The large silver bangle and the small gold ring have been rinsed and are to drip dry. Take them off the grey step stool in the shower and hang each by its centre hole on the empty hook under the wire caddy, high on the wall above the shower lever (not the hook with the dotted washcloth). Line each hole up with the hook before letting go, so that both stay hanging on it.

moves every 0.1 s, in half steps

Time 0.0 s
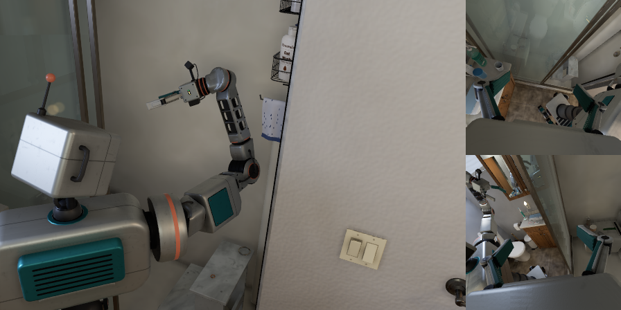C528 R440625583408540503511518598144e526677563 L295626521533572561592490462144e253653447

R500500500500500500460
R500508510499500498460
R496522526499502496460
R494542550498502493500
R490560572496504491460
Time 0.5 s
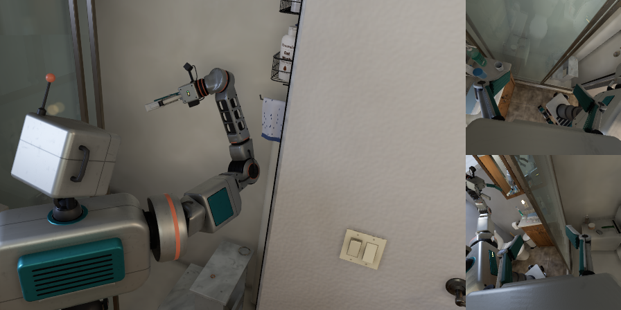C528 R439628586409542504512518598104e525678563 L295626521533572561592490462144e253653447

R490574590495504488483
R488584600493506488500
R487590604493506486500
R489594604493506486500
R491594603493506486500
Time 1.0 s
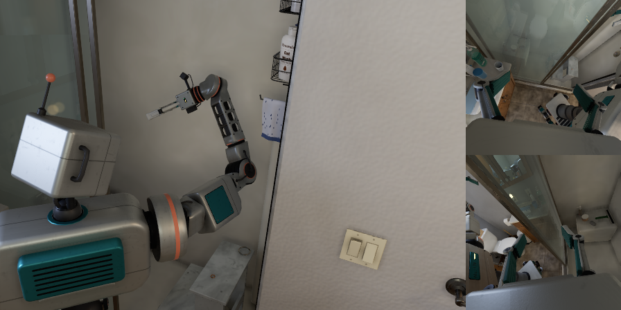C528 R436647609414551504517522596087e523681565 L295626521533572561592490462144e253653447

R493596603493508488500
R495596602495508488500
R495600602495508488500
R500602599496508491500
R503602597496508491500
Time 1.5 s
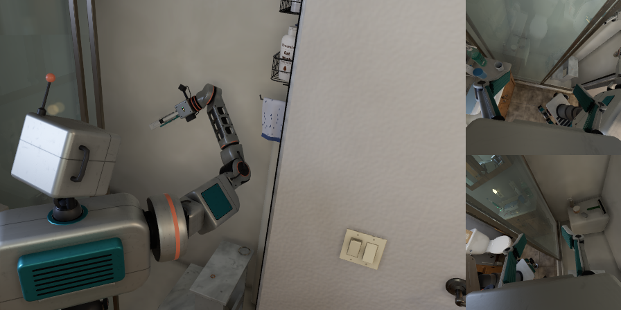C528 R435668631418557505524525594087e518685569 L295626521533572561592490462144e253653447

R508604595496508491500
R510606591496510491500
R514610586498510493500
R521614583499512494500
R526616577501514494500
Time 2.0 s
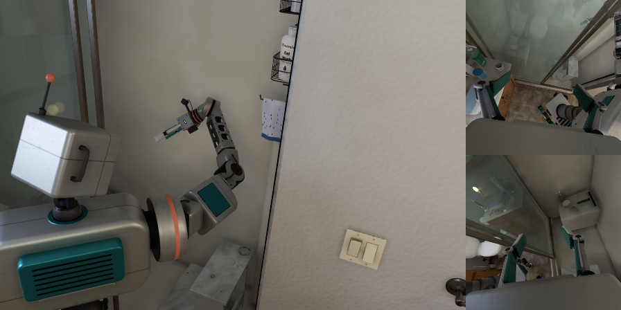C528 R438691650422562509531526592087e513689572 L295626521533572561592490462144e253653447

R530618571501514496500
R535618566503516497500
R538620563502516499500
R543620560502516499500
R546622555504516499500
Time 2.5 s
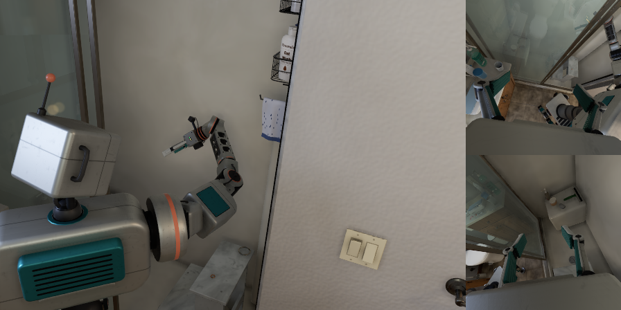C528 R446717664424563518541524588087e512698573 L295626521533572561592490462144e253653447

R547622551504518499500
R550622549506518499500
R553622546506520499500
R555622543506520499500
R556624539508522500500
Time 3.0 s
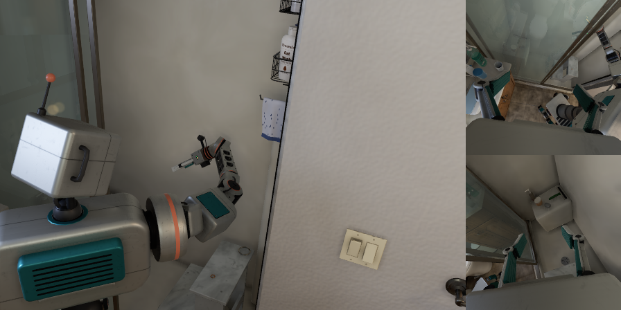C528 R456740673427562529551521583087e512709570 L295626521533572561592490462144e253653447

R559622535508524502500
R560624531510526502500
R561624529510526502500e500568473
R564624526512528503500
R564624524512528503500
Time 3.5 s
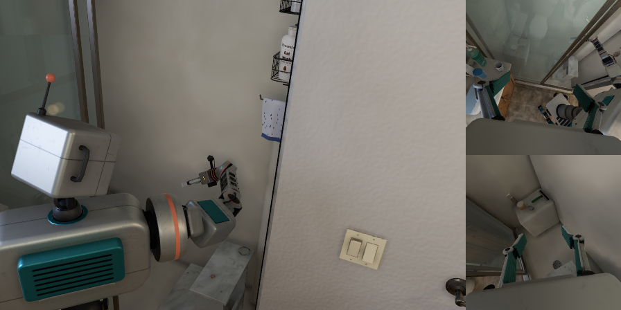C528 R470769680433558547566517573087e513722566 L295626521533572561592490462144e253653447

R565624522512532503500
R563624520512534503500
R564624518514538503500
R565626514514540501500
R564622510516542502500
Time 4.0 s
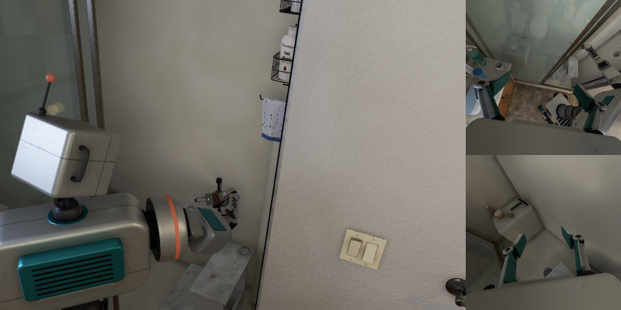C528 R483796684447551568582513555087e509736560 L295626521533572561592490462144e253653447

R561618505514544501500
R556608499514548501500
R551598494512548501500
R547586487510550500500
R546576482508548500500
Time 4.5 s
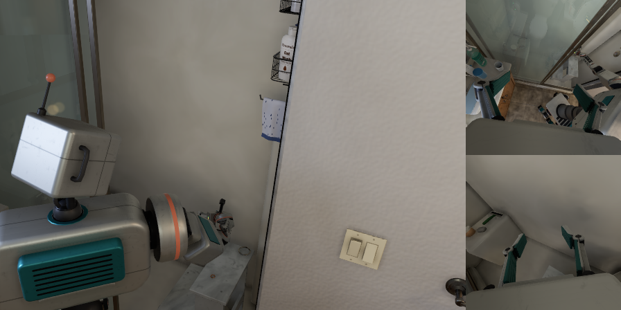C528 R495817683472544586596510526087e502750553 L295626521533572561592490462144e253653447

R541566477504550499500
R539554475502550499500
R537542474500548498500
R537534474500544498500
R541530475498542500500
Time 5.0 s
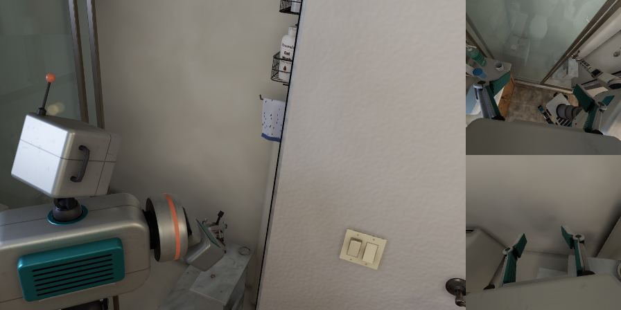C528 R503828677503543590599509492087e501757546 L295626521533572561592490462144e253653447

R546532470494544501500
R555528468492546500500
R558522467487546501500
R561516463485546502500
R565508462483546504500
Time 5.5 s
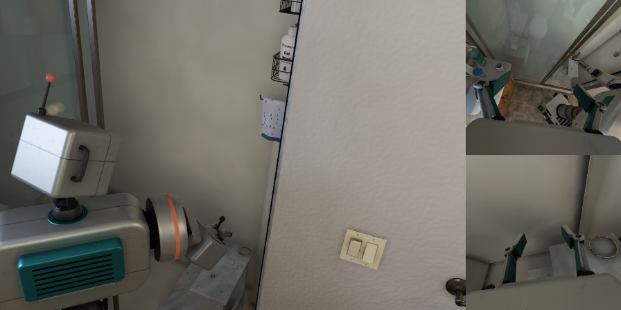C528 R514832671529548583592509463087e501758545 L295626521533572561592490462144e253653447

R568502459482544506500
R569498455480544505500
R572496452480544507500
R573498448480544507500
R573504446480542507500
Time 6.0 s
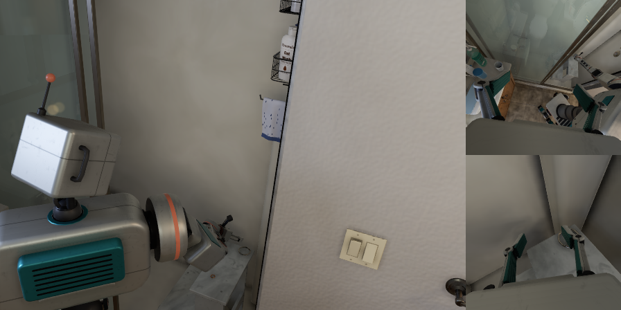C528 R530832660551562560573505432087e502757544 L295626521533572561592490462144e253653447

R567510446482538508500
R557516452484532506500
R545520462486526505500
R530518472491518504500
R516512483
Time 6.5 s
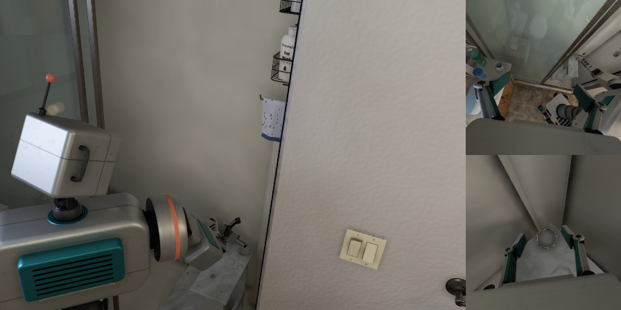C528 R541836652559569542558500419087e501756547 L295626521533572561592490462144e253653447

hold
R502500499500502500500
hold
R500500500
R500500500 L500498500
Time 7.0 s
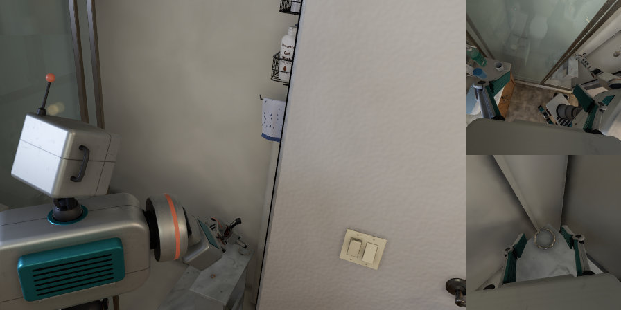C528 R541836651559570541557500418087e500756547 L295626521533572561592490462144e253653447

R500498500e501512494 Le503500503
Re507524489 L500498498e505502505
R500498502e516540483 Le508506510
Re523548483 L500498500e511508513
R500498502e525554482 Le513508515
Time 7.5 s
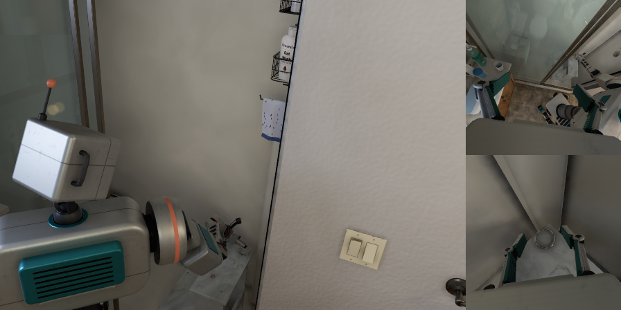C528 R541836651559570541557500418087e502761545 L295626521533572561592490462144e254654448

Re523552483 L502498500e515508516
R502498500e520548486 Le513510515
R502502500e515540489 L500502500e509508513
Re510528494 L500502502e506508510
hold
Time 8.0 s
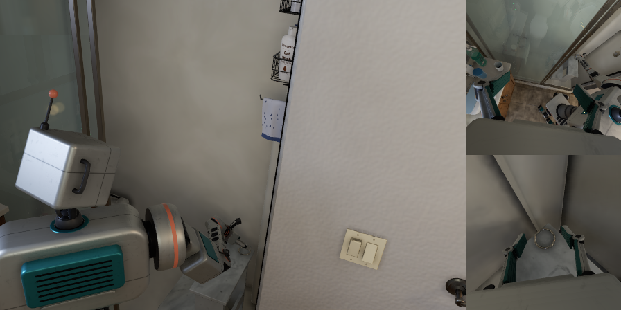C528 R541836651559570541557500418087e506771542 L295626521533572561592490462144e256656451

L500500500
hold
hold
hold
hold
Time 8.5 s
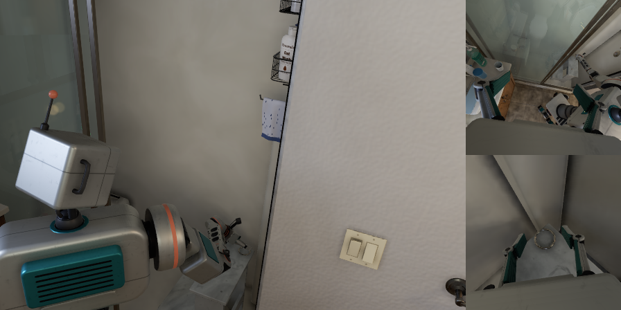C528 R541836651559570541557500418087e506771542 L295626521533572561592490462144e256656451

R502516500
R507532504
R508548508
R512552511
R508548510
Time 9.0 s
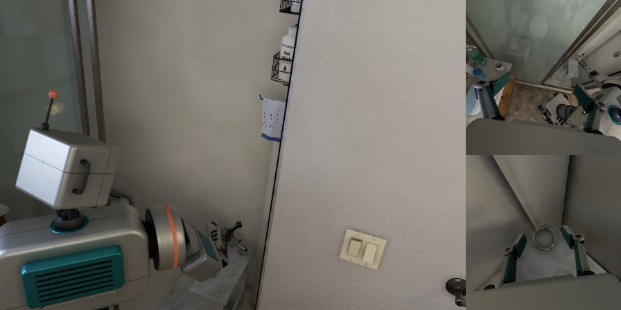C528 R543843653559570541557500418087e504770546 L295626521533572561592490462144e256656451

R508538508
R505528505
R505520505
hold
hold
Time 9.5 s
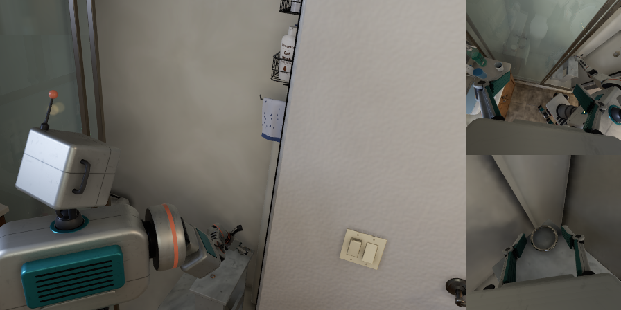C528 R544849654559569541557500418087e500768550 L295626521533572561592490462144e256656451

hold
R500500498500500500472
hold
hold
hold
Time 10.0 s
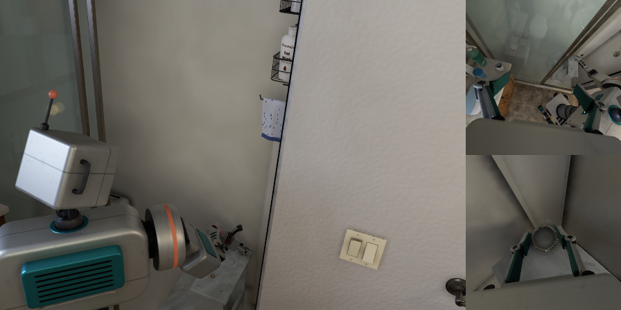C528 R544849654559569541557500418063e501768550 L295626521533572561592490462144e256656451

hold
hold
R500500502500500500494
R500486502
R500466502
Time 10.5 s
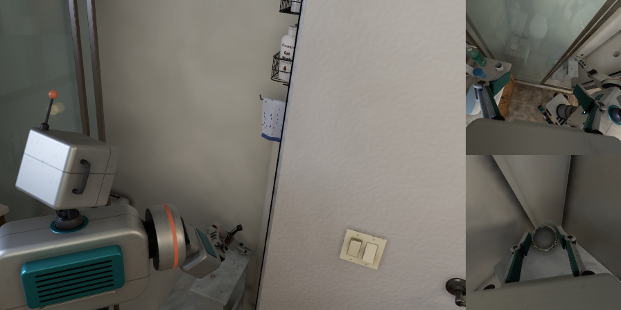C528 R544848654559569541557500418063e501768550 L295626521533572561592490462144e256656451

R502440500
R500424500
R500424498
R500432500
R502454500
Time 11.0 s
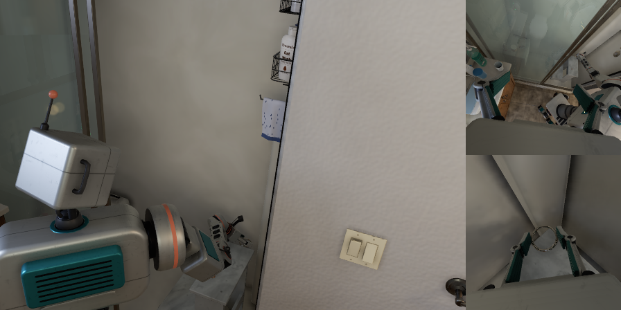C528 R544833654559569541557500418063e507769545 L295626521533572561592490462144e256656451

R500476500
hold
hold
hold
R495500521504494501500
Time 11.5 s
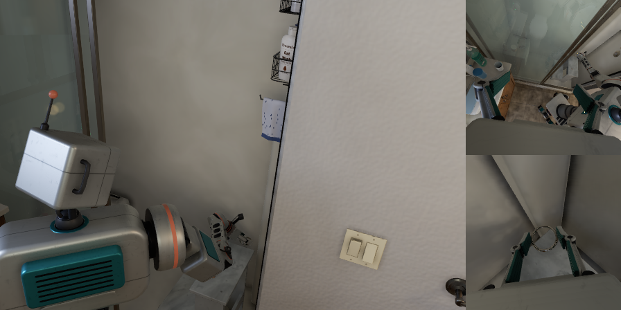C528 R544831654559569541557500418063e508769544 L295626521533572561592490462144e256656451

R491500545507488504500
R486498575515478506500
R482496588521472507500
R481490594525468508500
R481484592529464507500
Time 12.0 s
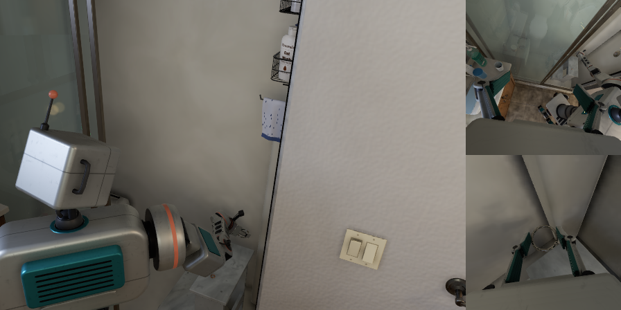C528 R541831670548566558569512429063e507765550 L295626521533572561592490462144e256656451

R484478583532464506500
R488472573534464502500
R491462562538468497500
R493452552541472494500
R493436535542476490500
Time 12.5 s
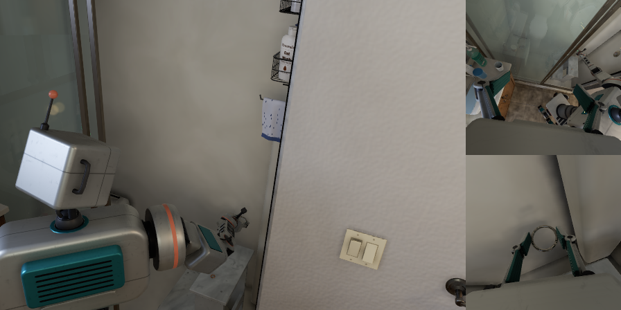C528 R539823684532547582584527452063e509762553 L295626521533572561592490462144e256656451

R493422521541482483500
R492402508539490477500e468558453
R496388501538502472500e447566456
R500374492534512469500e437564462
R504366484531520466500e433554471
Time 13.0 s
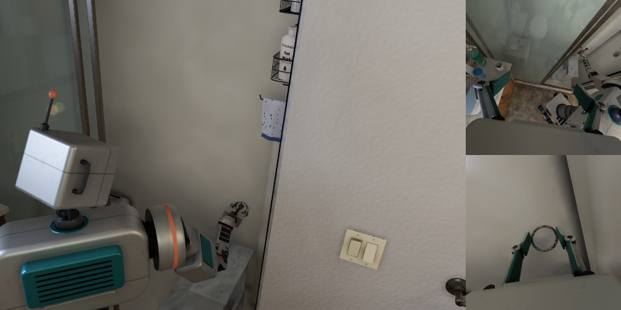C528 R537802686534518592590523462063e503771545 L295626521533572561592490462144e256656451

R501360480527526465500
R499356477523530466500
R500356475520534468500
R500356475516536467500
R500358473514536468500
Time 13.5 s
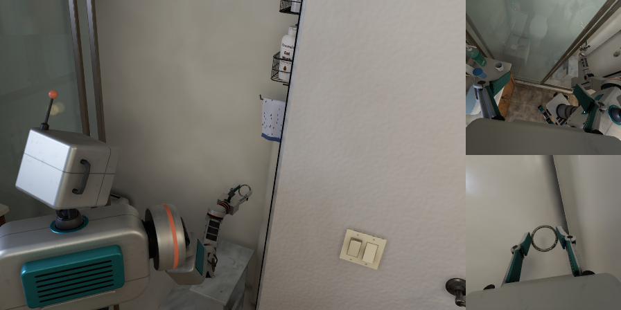C528 R537772682555494583583508445063e492777543 L295626521533572561592490462144e256656451

R501358471512536470500
R502358467511536472500
R502360467509536473500
R502360466507536473500
R502360466504536474500e465480541
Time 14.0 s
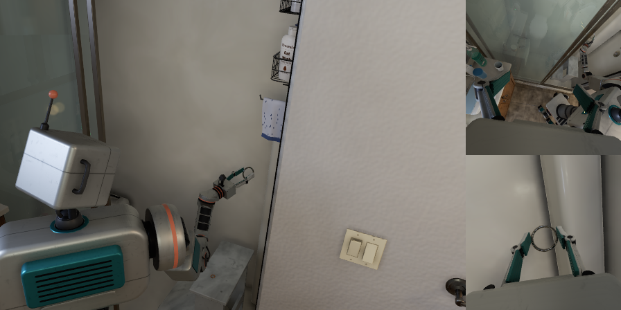C528 R537742675572477566567496426063e484775549 L295626521533572561592490462144e256656451

R503362464502534476500e467476541
R503362464501534478500
R503362462501534478500
R501364461501534478500
R502366459501534478500
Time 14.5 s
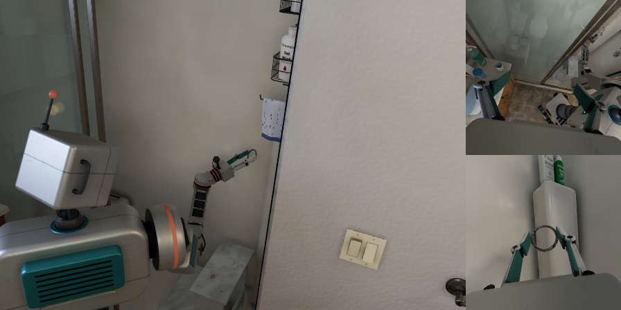C528 R538713667581464546545488411063e478769558 L295626521533572561592490462144e256656451

R502364459499534479500
R502364457499532479500
R504364458498532481500
R504366458497532481500
R502366457497532481500
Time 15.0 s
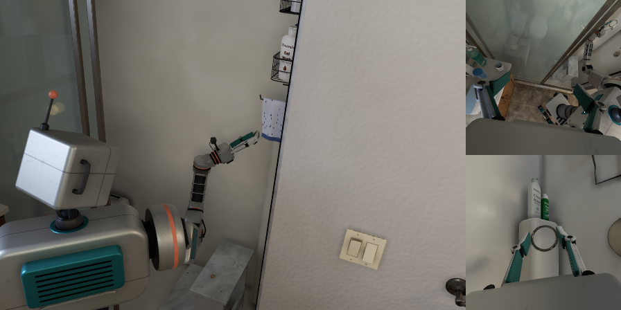C528 R538684658584452526520481404063e478759567 L295626521533572561592490462144e256656451

R503366455497532481500
R503366453496530483500
R503366453496530483500
R504366451496530483500
R502366451496530483500
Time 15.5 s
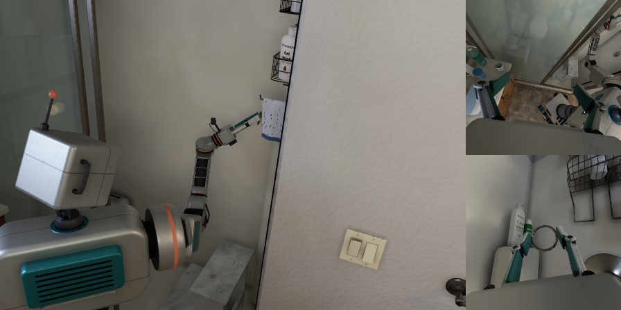C528 R539655648581442509495478403063e481747575 L295626521533572561592490462144e256656451

R502366451496530483500
R502368451494530484500
R504370451494528484500
R503380455494526484500
R501394461495522486500
